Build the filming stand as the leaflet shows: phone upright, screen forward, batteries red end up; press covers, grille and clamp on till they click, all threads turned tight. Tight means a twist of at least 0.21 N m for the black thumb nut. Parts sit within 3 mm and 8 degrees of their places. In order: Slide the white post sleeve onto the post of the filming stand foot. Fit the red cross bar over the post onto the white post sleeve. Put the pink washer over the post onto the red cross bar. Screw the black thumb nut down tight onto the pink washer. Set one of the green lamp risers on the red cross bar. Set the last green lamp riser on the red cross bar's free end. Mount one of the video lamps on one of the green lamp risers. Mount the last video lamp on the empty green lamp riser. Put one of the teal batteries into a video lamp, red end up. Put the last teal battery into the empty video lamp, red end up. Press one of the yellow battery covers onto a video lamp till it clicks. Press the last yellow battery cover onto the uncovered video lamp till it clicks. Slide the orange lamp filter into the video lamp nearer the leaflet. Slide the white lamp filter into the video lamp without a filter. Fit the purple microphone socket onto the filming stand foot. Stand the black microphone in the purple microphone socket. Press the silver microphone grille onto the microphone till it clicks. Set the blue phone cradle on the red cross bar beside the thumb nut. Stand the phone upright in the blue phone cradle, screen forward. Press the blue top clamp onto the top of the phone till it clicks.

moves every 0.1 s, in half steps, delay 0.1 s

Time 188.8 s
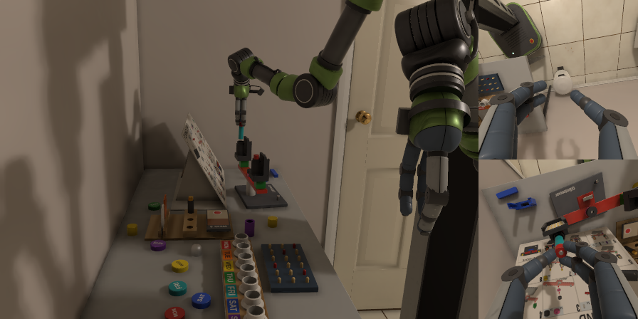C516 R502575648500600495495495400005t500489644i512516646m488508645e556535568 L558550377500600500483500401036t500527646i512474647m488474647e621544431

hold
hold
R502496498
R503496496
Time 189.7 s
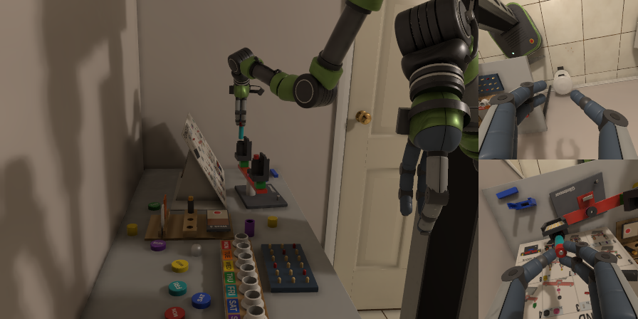C516 R502575647500600495495495400005t500489645i512515646m488508645e556535568 L558550377500600500483500401036t500527646i512474647m488474647e621544431

R504504499503500507500
R507506497503500507500
R507506497503500507500
R505508497
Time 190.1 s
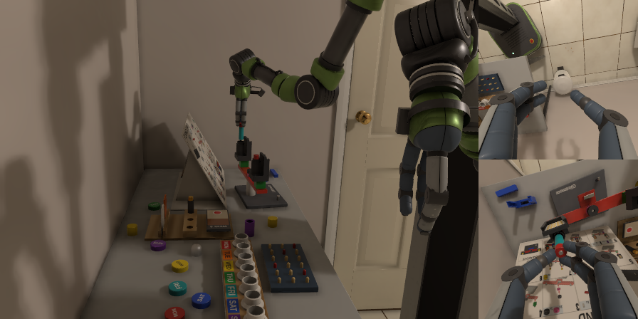C516 R502576647497600497495496400005t500489645i512515646m488508646e557536567 L558550377500600500483500401036t500527646i512474647m488474647e621544431

R502510498
R502512498
R502512498
R504512499
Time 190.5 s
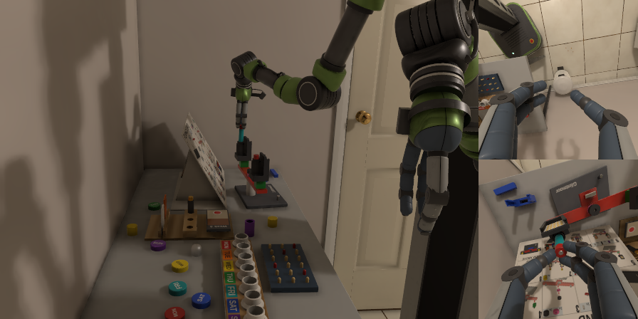C516 R502578647495600497495497400005t500489645i512515646m488508646e558536566 L558550377500600500483500401036t500527646i512474647m488474647e621544431

R504512499
R504512499
R502510498
R502510500
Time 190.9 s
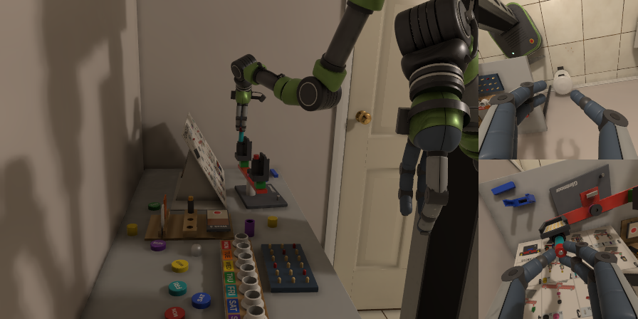C516 R502580647495600497495497400005t500489645i512515646m488508646e559536565 L558550377500600500483500401036t500527646i512474647m488474647e621544431

R502510500
R504512501
R504512499
R504512499
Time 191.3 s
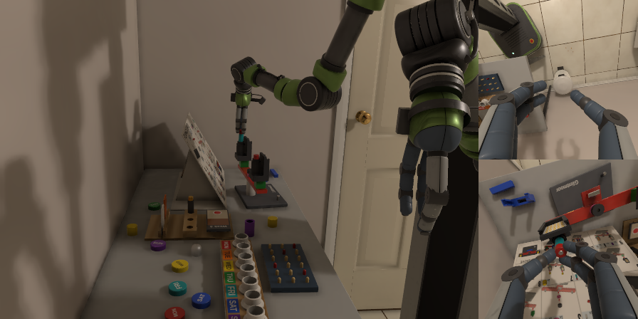C516 R502583647495600497495497400005t500489645i512515646m488508646e559536565 L558550377500600500483500401036t500527646i512474647m488474647e621544431

R502512498
R502510498
R502512498
R502512498
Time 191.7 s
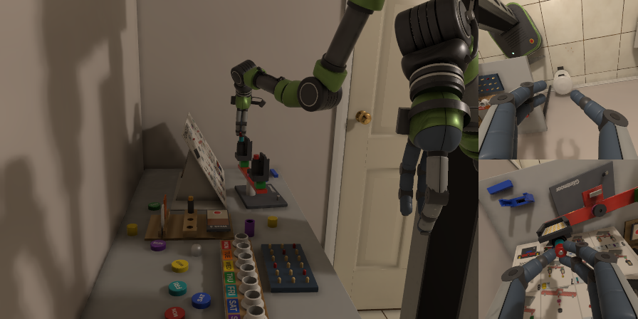C516 R502585647495600497495497400005t500489645i512515646m488508646e559537565 L558550377500600500483500401036t500527646i512474647m488474647e621544431

R502512498
R502510500
R504510501
R504510501
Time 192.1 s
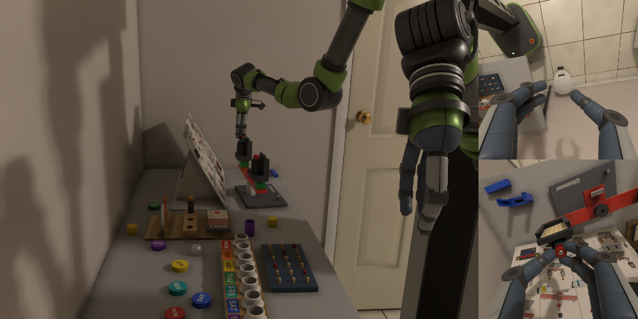C516 R502588647496600497495497400005t500489645i512515646m488508646e559537565 L558550377500600500483500401036t500527646i512474647m488474647e621544431

R504510499
R502508498
hold
hold
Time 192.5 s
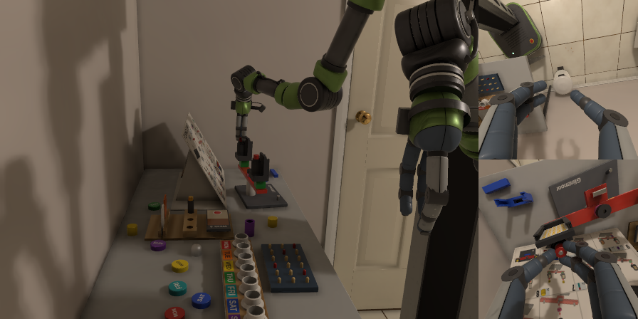C516 R502590647496600497495497400005t500489645i512515646m488508646e559537565 L558550377500600500483500401036t500527646i512474647m488474647e621544431

hold
Rt500504499i500492497
Rt500501500i500499500
R504498499t500499500i500501500m500502500
Rt500497500i500502500m500503500
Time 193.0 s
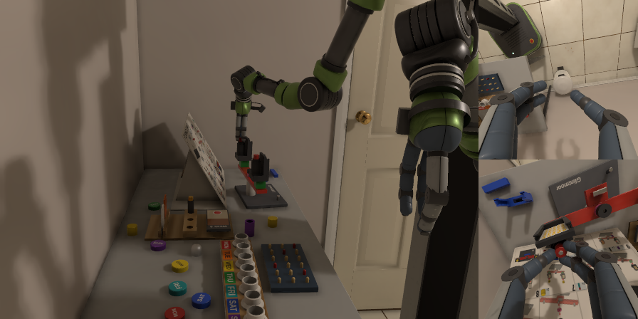C516 R502590647495600497495497400006t500489645i512516646m488508646e559537565 L558550377500600500483500401036t500527646i512474647m488474647e621544431

Rt500497500i500503500m500504500
hold
R502496500m500503500
Ri500498499
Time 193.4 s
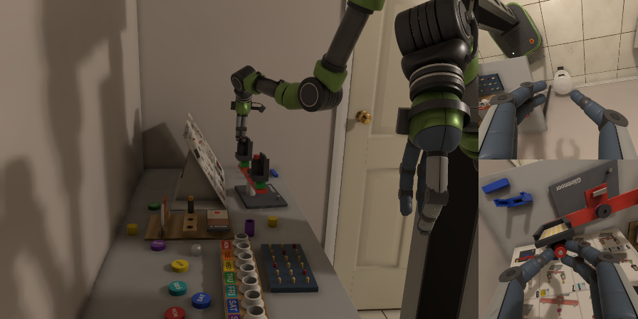C516 R502590647496600497495497400012t500486645i512519647m488511646e559537565 L558550377500600500483500401036t500527646i512474647m488474647e621544431

R502488500i500496499m500501500
R502476498i500496500
R505456495
R512438488500502500500i500499500m500499500
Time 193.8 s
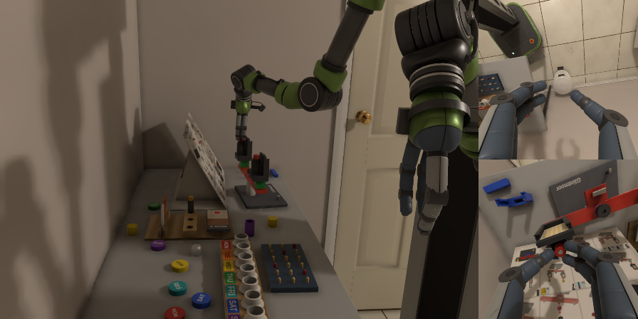C516 R502588647495600498495497400012t500485645i512517646m488513646e559537565 L558550377500600500483500401036t500527646i512474647m488474647e621544431

R527426474500508500500t500498500m500503500
R544418452500514500500
R561424427500520500500t500498500i500501500
R574436405500524498500
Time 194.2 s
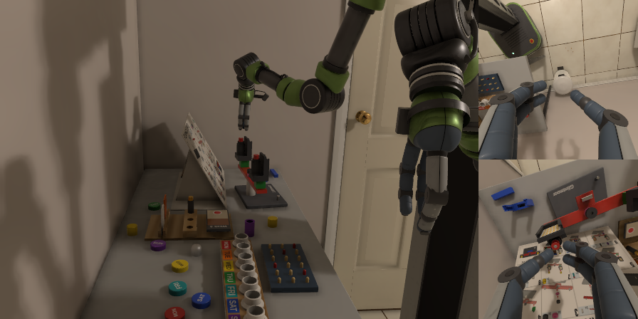C516 R506577643495600498491498400014t500484645i512515646m488514646e561538562 L558550377500600500483500401036t500527646i512474647m488474647e621544431

R579456387500528498500m500501500
R577474375501530496500
R572492368499532496500
R563508364499532496500
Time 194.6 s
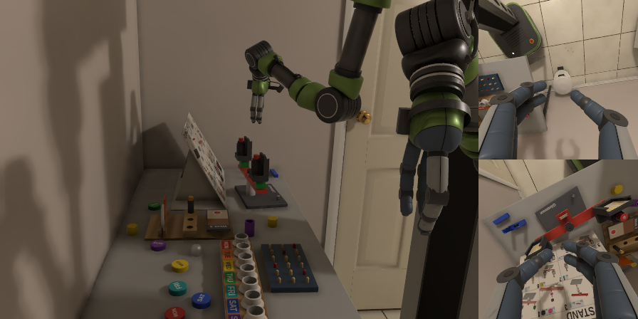C516 R518568625496600500476499403016t500483645i512516646m488516646e571543549 L558550377500600500483500401036t500527646i512474647m488474647e621544431

R553524363498532498500
R542538363498532498500
R534552364498532498500
R525566368499530496500
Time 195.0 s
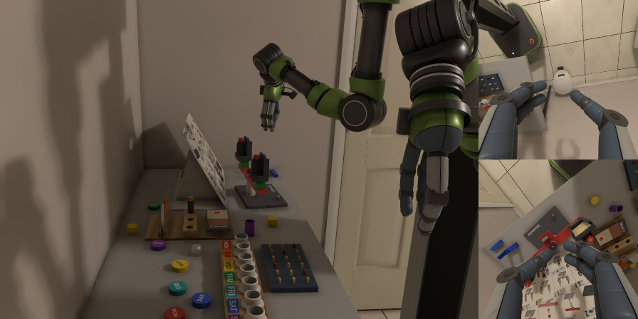C516 R527571601497600501457499410016t500483645i512516646m488516646e585544534 L558550377500600500483500401036t500527646i512474647m488474647e621544431

R516580375498528498500
R507594384498526498500
R503606395498522498500
R499618409498520498500
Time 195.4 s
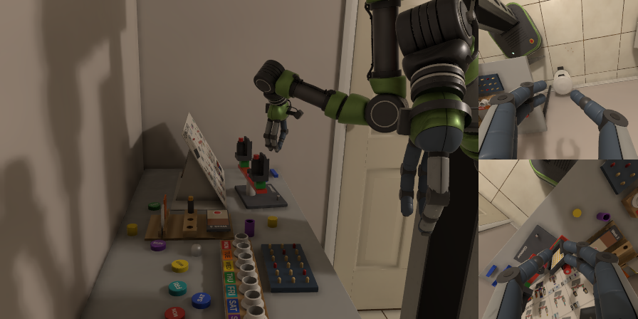C516 R530584579498600501442500418016t500483645i512516646m488516646e599543529 L558550376500600500483500401036t500527646i512474647m488474647e621544431

R496624424498516500500
R497626443498512500500
R499618459498508500500
R500604474
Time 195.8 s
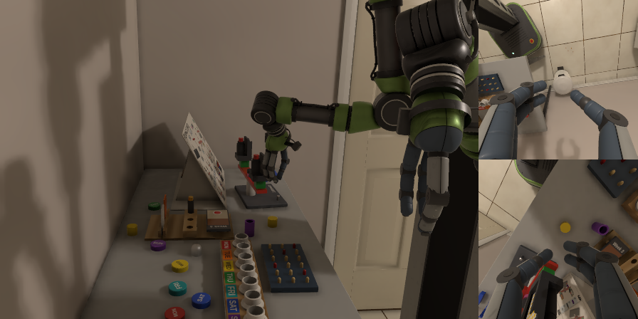C516 R530605565500600501434501425016t500483645i512516646m488516646e602542532 L558550376500600500483500401036t500527646i512474647m488474647e621544431

R500584486
R501564494498502502500
R501542496
R502522498
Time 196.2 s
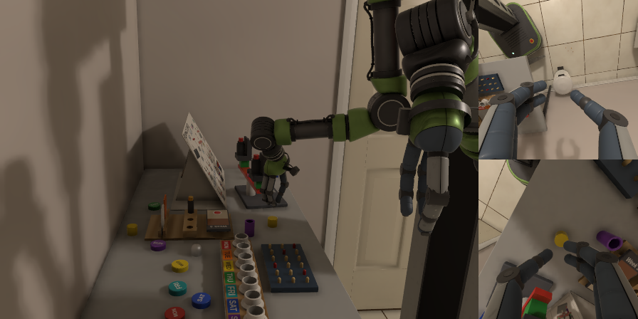C516 R529621561500600501432501426016t500483645i512516646m488516646e599543533 L558550376500600500483500401036t500527646i512474647m488474647e621544431

R502506500500500500500
R502500500
hold
hold
hold
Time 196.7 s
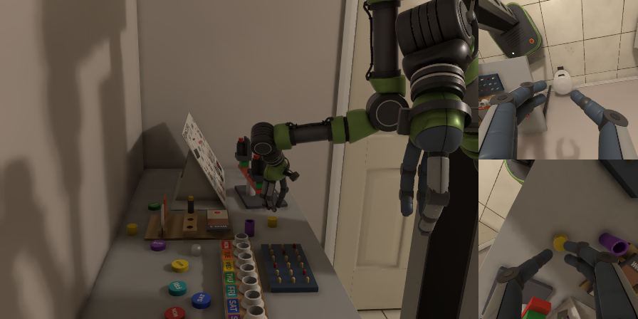C516 R529624561500600500432500427016t500483645i512516646m488516646e599543533 L558550376500600500483500401036t500527646i512474647m488474647e621544431

hold
R500500502
hold
hold
R502500502
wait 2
Rt500495500i500505500m500505500
Rt500487500i500513500m500513500
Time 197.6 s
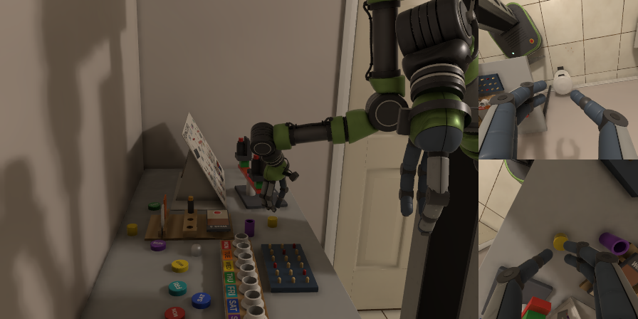C516 R529624561500600500432500427016t500483645i512517646m488516646e598543533 L558550376500600500483500401036t500527646i512474647m488474647e621544431

Rt500486500i500513500m500514500
hold
Rt500496500
hold
